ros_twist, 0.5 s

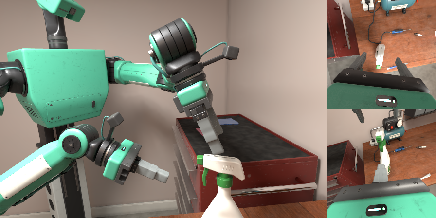R 671 -76 215, 75 51 -42, 56 -83 0, 0. L 777 -21 314, 36 19 -92, 43 -90 -2, 88. Camera 954 -383 468, -64 73 -22, 76 65 -5

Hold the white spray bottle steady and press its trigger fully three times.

right_twist: {linear: {x: 0.039, y: 0.022, z: 0.002}, angular: {x: 0.00, y: 0.00, z: 0.00}}
right_gripper: {position: 0.000}
left_twist: {linear: {x: 0.030, y: 0.021, z: -0.066}, angular: {x: 0.00, y: 0.00, z: 0.00}}
left_gripper: {position: 0.070}
